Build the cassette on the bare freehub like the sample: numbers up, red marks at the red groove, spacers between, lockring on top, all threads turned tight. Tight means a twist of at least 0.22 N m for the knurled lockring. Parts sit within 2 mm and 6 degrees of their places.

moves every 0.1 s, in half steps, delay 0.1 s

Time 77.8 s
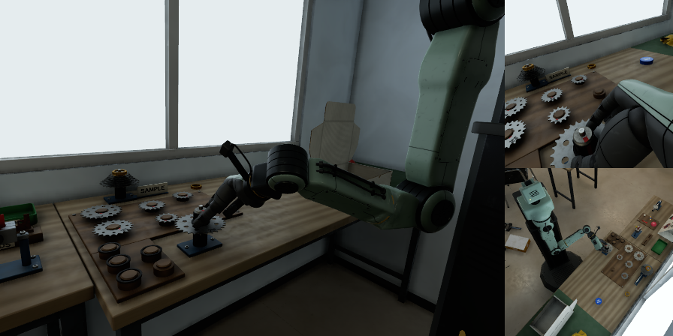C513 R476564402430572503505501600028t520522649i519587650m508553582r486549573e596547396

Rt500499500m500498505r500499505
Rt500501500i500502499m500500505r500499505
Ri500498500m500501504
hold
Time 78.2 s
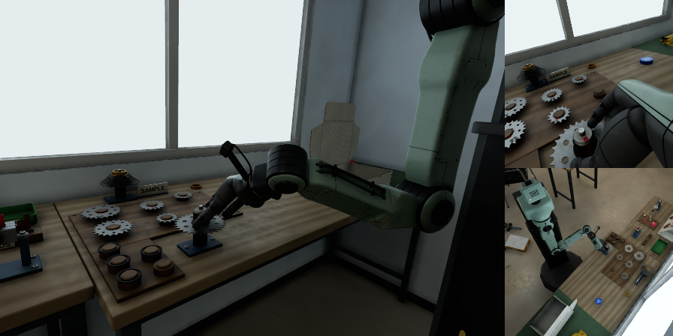C513 R476564402430572503505501600032t520521649i519593649m508552588r486548578e596547396

Rt500501500
Ri500499500
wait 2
R499478502t500496500i500504500
R491456505501500498500t500492500i500507500
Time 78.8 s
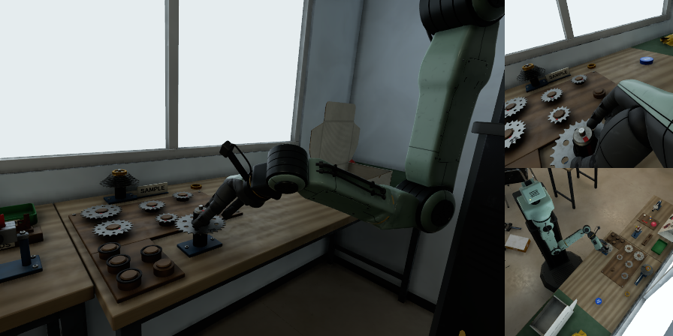C513 R476564402431572503505501600031t520522649i519591650m508553589r486548579e596547396

R460456517500498496500t500489500i500510500
R427470531501496494500t500488500i500511500
R409488542501494492500t500488500i500511500
R403504546501494492500t500489500i500511500
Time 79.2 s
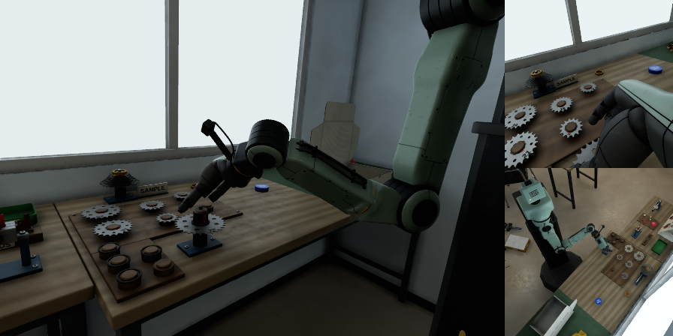C513 R465556407433574501502500600049t520509649i519603650m508553589r486548579e586547393

R403510546501494492500t500489500i500511500
R403510544501494492500t500489500i500511500
R403510544501494492500
R403512546501494492500
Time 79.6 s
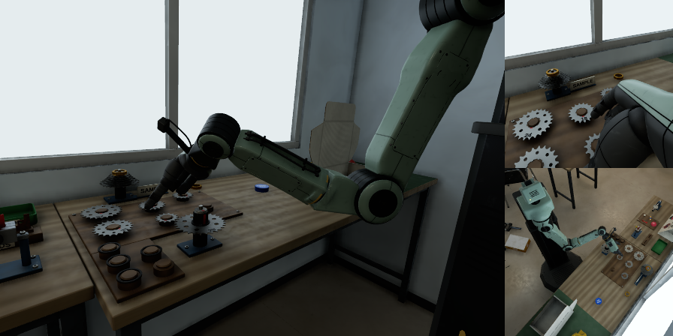C513 R443558417439579499498499600071t520495649i519618650m508553589r486548579e566543393

R404516542501494492500
R411516541501496492500
R423518535501496492500
R434520530501496494500
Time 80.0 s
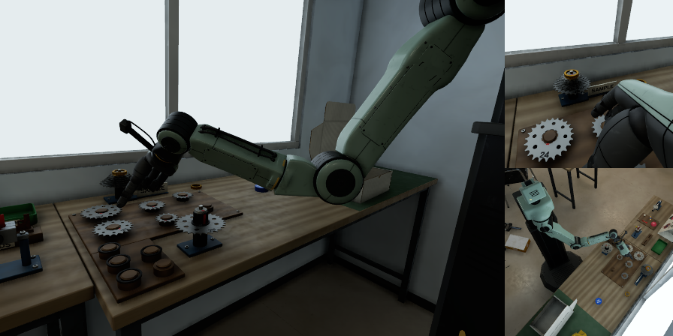C513 R423562426444583498494499600074t520493649i519619650m508553589r486548579e546535396

R450520524500496496500
R463516519
R481510509
hold
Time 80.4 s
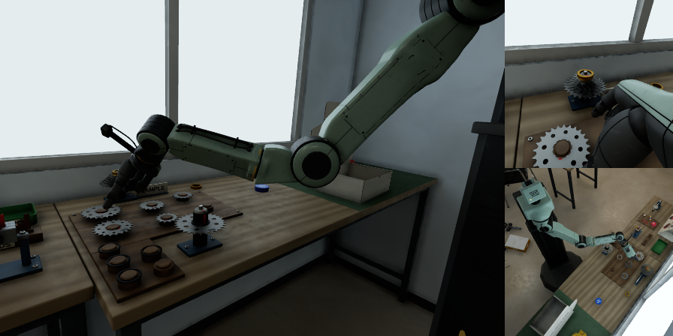C513 R412566431447585496491499600074t520493649i519619650m508553589r486548579e534527399

R501500498
hold
hold
R484512497
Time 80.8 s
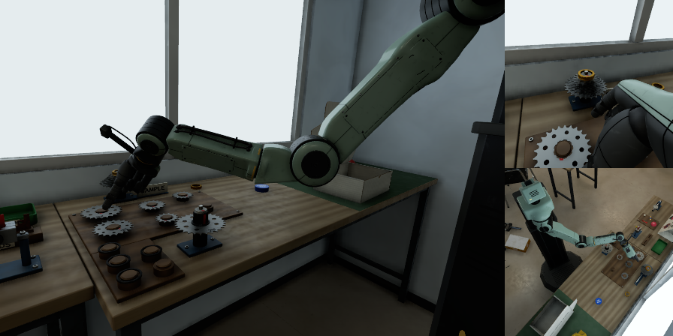C513 R412566431447585496491499600074t520493649i519619650m508553589r486548579e534527399

R469522497501498498500
R462526496
R465526495
R473524497
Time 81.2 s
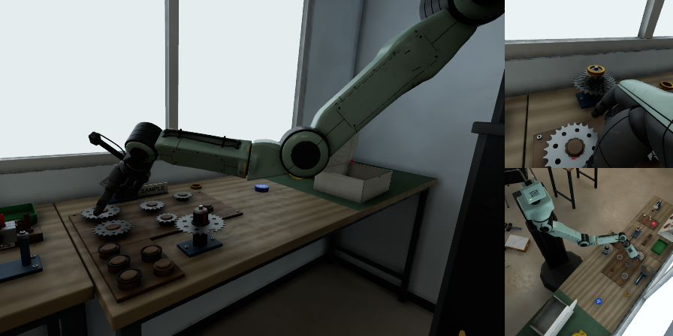C513 R405571430448585496490499600074t520493649i519619650m508553589r486548579e528522399

R484520497
R494518499
R500518500
R502512501
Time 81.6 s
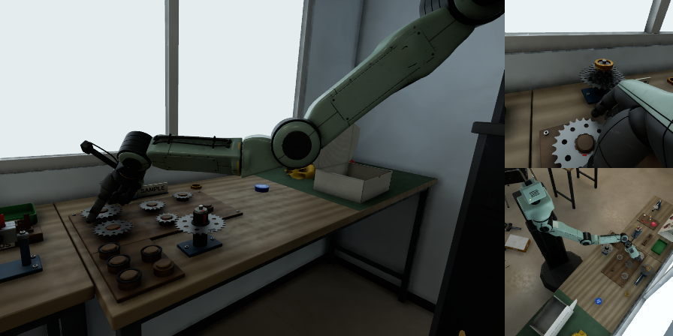C513 R402576429448585496490499600074t520493649i519619650m508553589r486548579e523518398

hold
R500500500
Rt500502500i500498500
Rt500505500i500494500
Rt500508500i500491500
Rt500510500i500495500
Rt500504500i500495500
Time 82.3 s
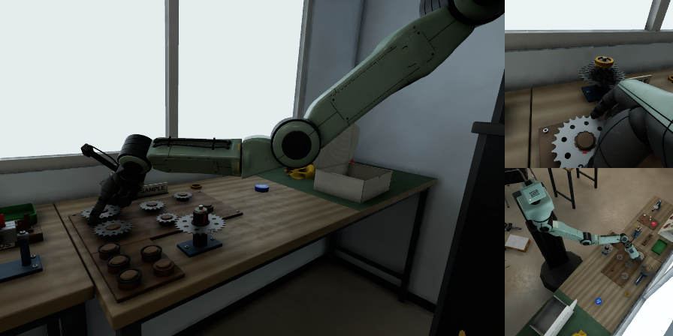C513 R402577429448585496490499600066t520498649i519613650m508553589r486548579e523518398

Ri500496501
Rt500505501i501491501m500499497r500501497
Rt500507501m500500496r500500496
Rt500509501i500491501
Rm500500496r500500497
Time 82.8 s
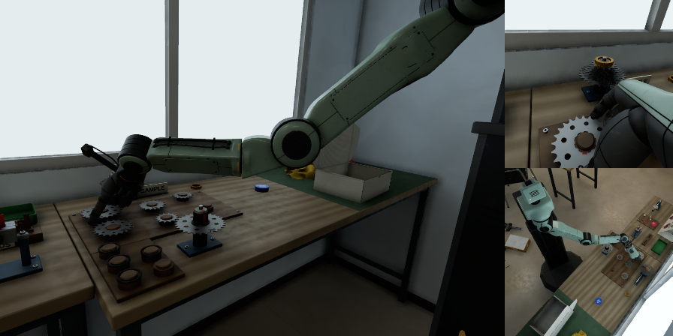C513 R402577429448585496490499600063t520499649i520611650m508552587r486549577e523518398

Rm500500496r500500497
Rm500500496r500501497
Rm500500496r500501497
Rm500500496r500501497
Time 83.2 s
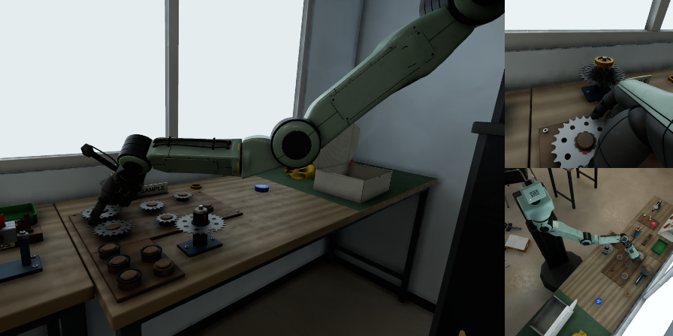C513 R402577429448585496490499600063t519500649i519611650m508553582r486549573e523518398

hold
Rm500501497r500501497
R499498502
R498494504
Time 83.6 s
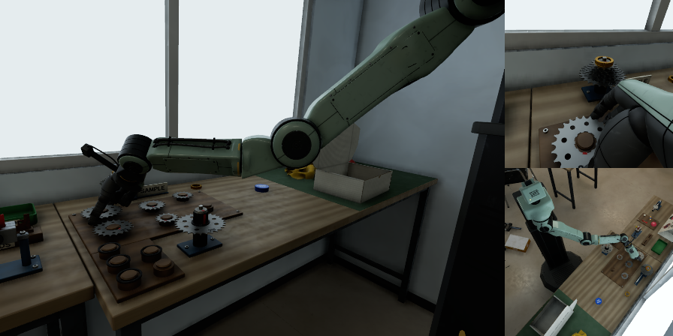C513 R402577429448585496490499600063t519500649i519611650m508553578r486550570e523518398

R501482503m500500499r500502499
R504470500
R511452496500496500500
R519436491500494500500
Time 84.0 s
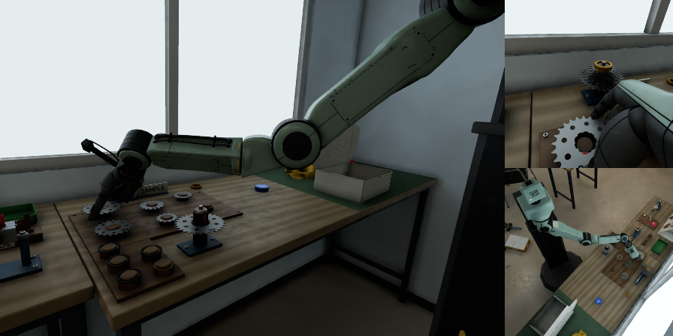C513 R402573430448585496490499600063t519500649i519611650m508554576r486552568e524519399

R534438487500494500500
R545444483500492500500
R555452481500492500500
R566464475500490500500
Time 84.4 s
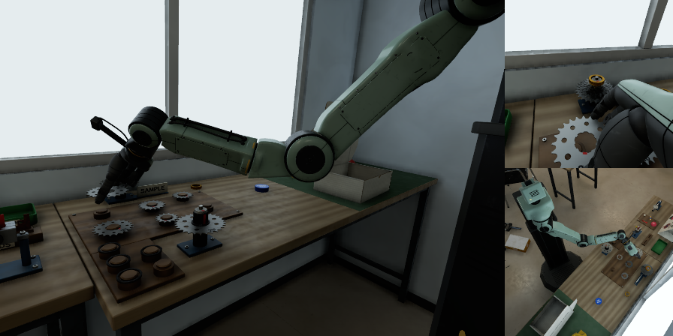C513 R409560427448585494485498599063t519500649i519611650m508554576r486552568e532526398

R579476470500488500500
R587486467500486500500
R593494465501486498500
R595496464499486497500
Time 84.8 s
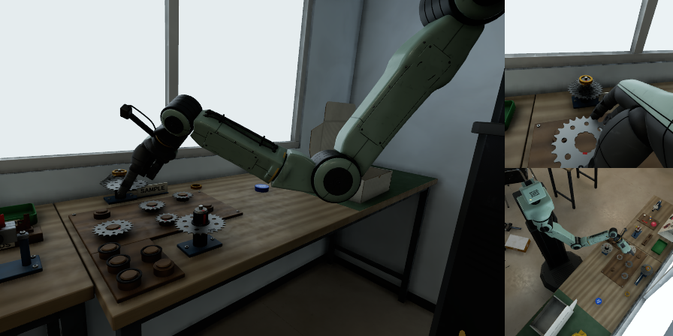C513 R426554421448585490477498597063t519500649i519611650m508554576r486552568e548536396

R595496464498486499500
R595498464500486500500
R594498466501486498500
R594498466499486497500
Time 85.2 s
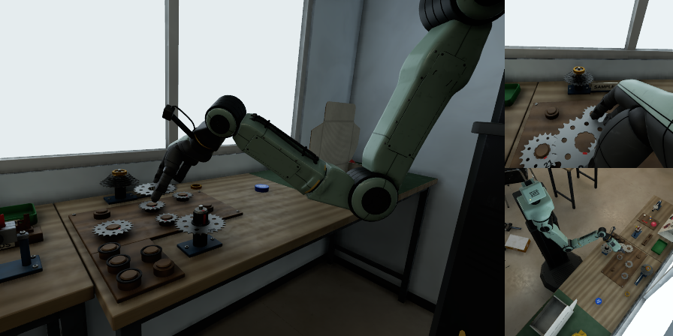C513 R448552413450585485467498594063t519500649i519611650m508554576r486552568e567543395

R590500466499486497500
R577502471500488500500
R563506476500490500500
R548512482499492497500
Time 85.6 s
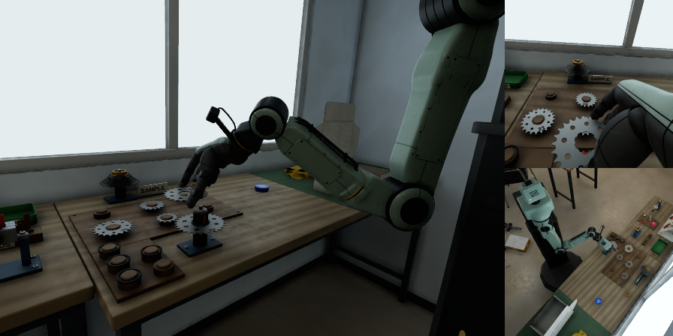C513 R467552405452585480458498591063t519500649i519611650m508554576r486552568e586547395

R532518488
R516526494500498500500
R505528498500498500500
R501518498
